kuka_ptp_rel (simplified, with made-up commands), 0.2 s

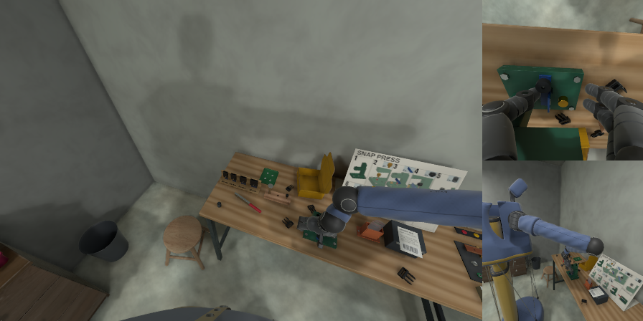R joints 75 49 -113 124 -59 -47 77, 581 -243 43, 34 -3 -94, 16 99 3, 79, tips 0 -52 176, 15 50 178, -15 50 178. Torso joints 863. Base. Camera 134 7 882, 70 15 -70, 20 -98 -1

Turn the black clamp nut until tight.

PTP_REL {A1 -0.28, A2 -0.57, A3 0.01, A4 0.63, A5 -0.76, A6 -0.75, A7 1.42}
GRIP(79.7)
SET_base({forward -0.1, left 0.0, turn_left -0.10})
